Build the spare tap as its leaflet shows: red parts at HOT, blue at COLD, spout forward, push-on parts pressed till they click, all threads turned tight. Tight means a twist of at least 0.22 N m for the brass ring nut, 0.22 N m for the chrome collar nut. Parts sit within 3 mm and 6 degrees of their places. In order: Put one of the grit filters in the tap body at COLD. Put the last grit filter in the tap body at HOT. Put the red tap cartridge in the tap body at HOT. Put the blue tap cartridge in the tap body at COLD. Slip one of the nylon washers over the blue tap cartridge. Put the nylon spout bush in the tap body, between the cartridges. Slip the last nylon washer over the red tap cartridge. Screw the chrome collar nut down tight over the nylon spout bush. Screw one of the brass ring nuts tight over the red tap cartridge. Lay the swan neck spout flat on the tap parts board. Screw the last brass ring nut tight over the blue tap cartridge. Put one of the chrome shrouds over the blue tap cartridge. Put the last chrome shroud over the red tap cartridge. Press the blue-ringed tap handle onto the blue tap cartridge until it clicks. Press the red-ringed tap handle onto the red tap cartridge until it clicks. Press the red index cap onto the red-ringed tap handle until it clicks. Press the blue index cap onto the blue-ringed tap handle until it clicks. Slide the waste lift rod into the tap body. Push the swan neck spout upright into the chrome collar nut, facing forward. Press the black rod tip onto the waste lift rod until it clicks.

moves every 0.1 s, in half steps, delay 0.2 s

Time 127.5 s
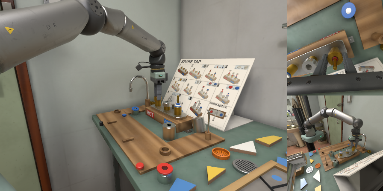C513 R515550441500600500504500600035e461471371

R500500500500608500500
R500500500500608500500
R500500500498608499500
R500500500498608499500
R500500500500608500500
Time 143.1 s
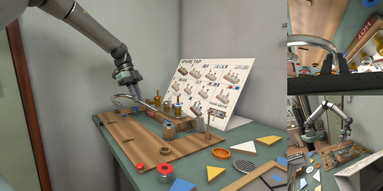C513 R493547414538587469560503580015e425452368

R499566490487490479500
R500550496493494489500
R498532499
R500516500500500500500
hold
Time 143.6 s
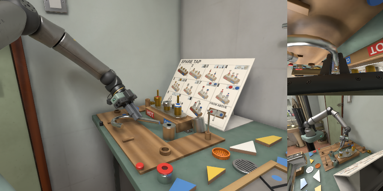C513 R492564411558572461553503585015e411468377

hold
hold
R499506502
R499514502
R500514500
R501510498
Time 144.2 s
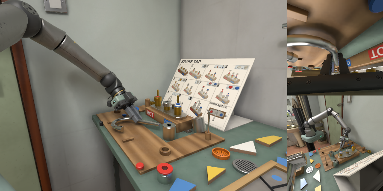C513 R492566411558572461553503584015e411470378

hold
hold
R500502500500500500511
hold
hold
hold
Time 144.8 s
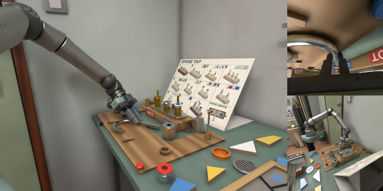C513 R492567411558572461553503584020e411471378

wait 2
R486484508
R475466520
R477452540499496506500
R489446558497490517500
R505456568495478532500
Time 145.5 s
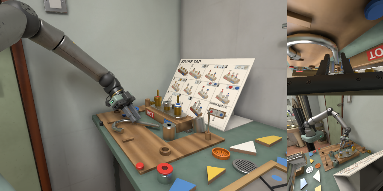C513 R489563414557572461553503585026e411469377

R515474569494466545525
R523482571497458549500
R525486572502452548500
R528490574510448543500
R530494575516446537500
